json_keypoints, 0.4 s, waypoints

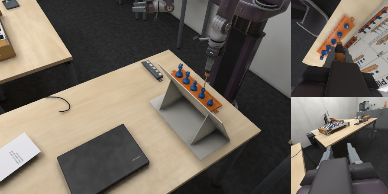R 416 -457 254, 79 -60 -9, -61 -80 0, 50. L 386 216 235, 0 0 -100, 87 50 0, 29. Base. Camera 1100 761 942, -36 -56 -75, -85 53 0
{"right": {"points": [321.4, -384.2, 264.8, 437.6, -428.8, 253.9, 395.4, -484.3, 253.7]}, "left": {"points": [386.7, 215.5, 354.5, 407.8, 228.0, 234.5, 365.1, 203.4, 234.6]}, "base": [0.0, 0.0, 0.000]}

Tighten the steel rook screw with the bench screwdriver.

{"right": {"points": [321.9, -383.7, 264.9, 438.1, -428.3, 253.9, 395.9, -483.8, 253.8]}, "left": {"points": [386.0, 217.6, 351.7, 406.9, 207.4, 231.6, 364.5, 228.8, 231.9]}, "base": [0.0, 0.3, 0.000]}
